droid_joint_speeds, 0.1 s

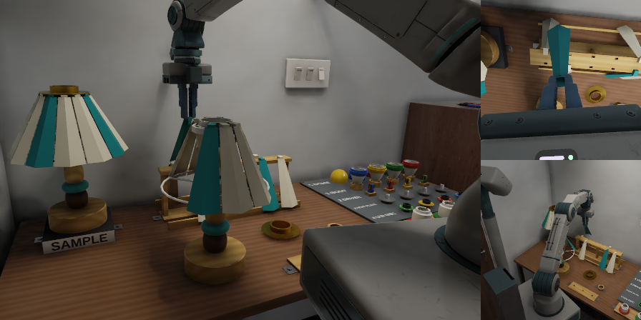R joints -34 50 -6 56 5 74 5, 631 340 1049, 1 0 -100, 39 -92 0, 11. Torso joints 569. Base. Camera -206 389 1157, 94 -21 -26, -21 -98 2

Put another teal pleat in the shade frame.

[-0.27, -0.51, -0.07, 0.56, 0.03, -0.06, -0.54, 0.92, 0.014, 0.000, 0.000, 0.00]
